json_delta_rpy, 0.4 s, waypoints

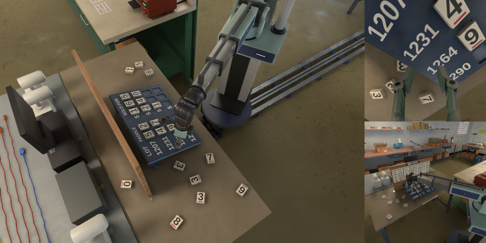R 819 -47 105, 11 -7 -99, -97 -22 -10, 46. Base. Camera 1271 192 1100, -47 -23 -85, -44 90 0

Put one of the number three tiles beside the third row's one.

{"arm": {"position": {"x": 96.0, "y": 120.7, "z": -36.8}, "rotation": {"roll": 3.5, "pitch": 5.9, "yaw": 29.6}}}
